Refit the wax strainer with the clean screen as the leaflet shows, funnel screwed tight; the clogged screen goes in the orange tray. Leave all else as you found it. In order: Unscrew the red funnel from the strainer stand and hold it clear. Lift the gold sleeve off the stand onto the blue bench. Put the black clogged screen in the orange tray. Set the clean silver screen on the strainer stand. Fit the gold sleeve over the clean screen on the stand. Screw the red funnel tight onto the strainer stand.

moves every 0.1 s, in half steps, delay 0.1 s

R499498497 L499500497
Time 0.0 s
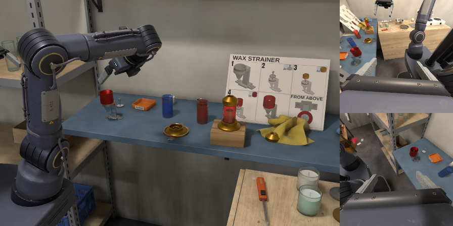C525 R448591532445565552569499573110e422548449 L342592561576548456447505415110e278547513

B500497502
L498498499 B501488507
R501500498 B502476514
B503464521
B504454528
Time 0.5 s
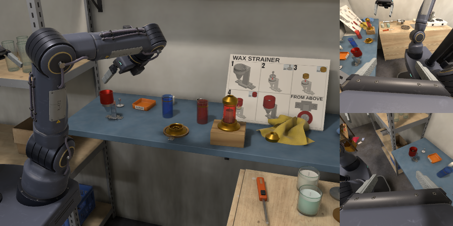C525 R455591534443565550565499576110e433548450 L347592559578547459451505413110e286547508

B505447532
B506442534
B506437538
B506437538
B506438537
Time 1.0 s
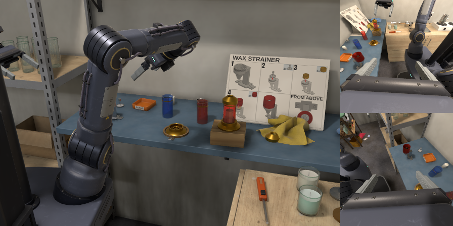C525 R478591542437565542555499584110e467548457 L369591553583548470463505407110e313547494

B506441535
B505447532
B504457526
B503466520
B502477513
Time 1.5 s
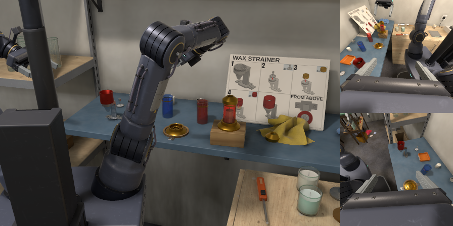C525 R497591552432565534545500589110e495548466 L387592550585548479474505404110e338547486

B501489506
hold
hold
hold
hold
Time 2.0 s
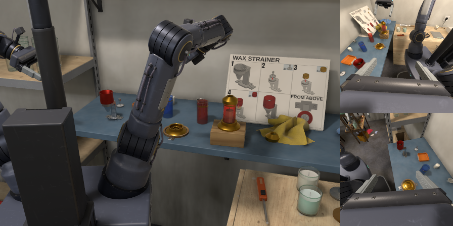C525 R498591553432565534544499590110e498548467 L388592550586548480475505403110e340547485

hold
hold
R494502508504502502500 L503500499511506501500
R486506520505504503500 L507502499522512500500
R479508532510506503500 L513504500534518499500
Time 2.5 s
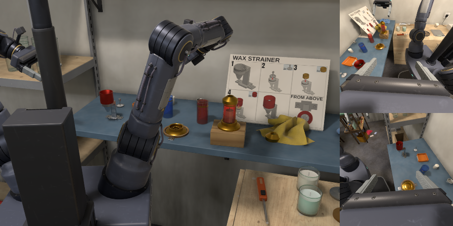C525 R497592556432564536545498589110e498548467 L389592550585549480470513405110e341547485

R472510542512508504500 L518506500546526498500
R465516552515510505500 L524508501559536498500
R461518559517514506500 L528512503570544499500
R461522565516520508500 L531514505579552499500
R459526569516524508500 L534514508586560498500
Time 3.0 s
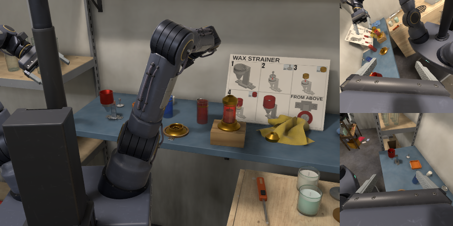C525 R487597571434554552556490582110e499548469 L396595551578560482442560445110e341547485

R464528567515528505500 L535514511587564501500
R469530567513532504500 L536516513588568504500
R479532559511534505500 L534516517583570504500
R487532552507534504500 L531516518579570504500
R499532547504536500500 L530518520573570505500
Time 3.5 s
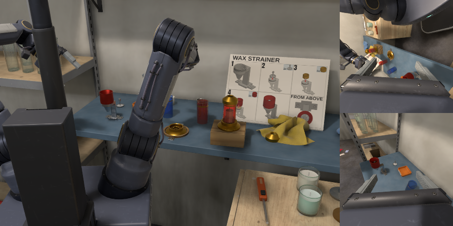C525 R480606589450545574578485561110e500547474 L406600556567573488437564543110e341547489

R509532540501538498500 L529518522571570506500
R518530536499538497500 L526516524569570505500
R524528532497536496500 L525516526566570506500
R527528527493536496500 L523516530563570507500
R530524524491536496500 L522516531559568507500
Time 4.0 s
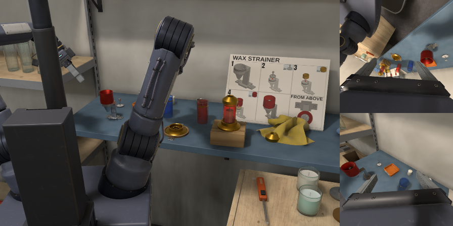C525 R485615599479548585593484532110e500547481 L413605564557582497486513598110e343548497

R531522522491536496500 L522516531558566509500
R530520520488532496500 L520516532555562507500
R527518518485530499500 L517516533554562509500
R523516516481530502500 L515518537553560511500
R513516513480526504500 L515516537549558513500
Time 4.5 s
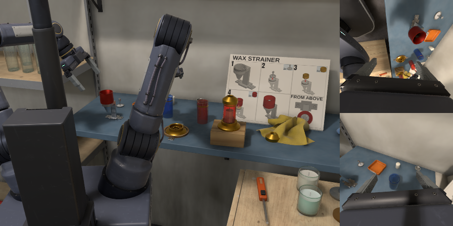C525 R493620605504558582599484506110e499547488 L418609573551586507541468585110e344549504

R505514512479522505500 L513516536547554517500
R495512511478520509500 L511516537546554521500
R487510507479516512500 L509516536540552522500
R479508505481510511500 L508518538535550529500
R476506504483506512500 L508516538529548532500
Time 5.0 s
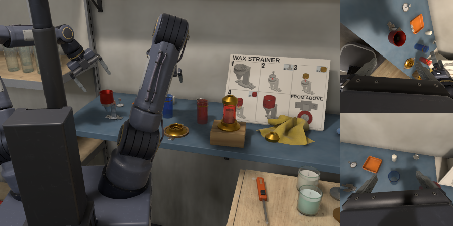C525 R492624608512575565599492490110e497548500 L422615585539590520585456529110e347552515

R475504501486504511500 L507516535522548536500
R476502499487502509500 L505518534516548539500
R480502499489502508500 L504518533505548538500
R485500499495500506500 L503518530497546537500
R489500499498500504500 L505516525491542531500
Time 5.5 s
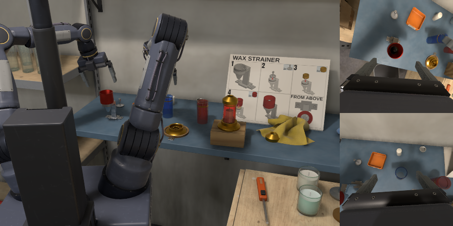C525 R486626609507582556599499488110e497549504 L424620595515598516597488481110e359558531

R496498498499500502500 L505514521487536525500
R499498497 L503512517487530518500
L503510513487526513500
L503506508489520508500
L500502504493512505500
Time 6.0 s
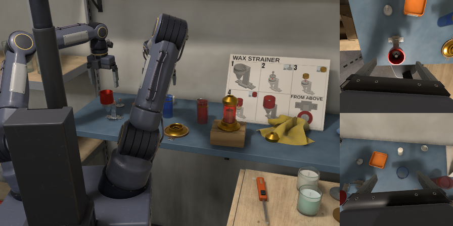C525 R486626609506583556599500488110e497549504 L425623600501600502589500455110e370567542

L499500502496506503500
hold
hold
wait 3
R499496497 L497496496
hold
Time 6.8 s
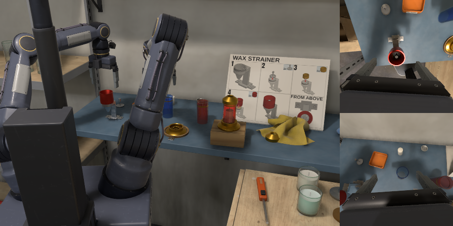C525 R486626609506583556599500488110e497549504 L425623600500600500588500453110e371568543

hold
hold
L499512497500500500480
L497528496500500500467
L497544496500502500500
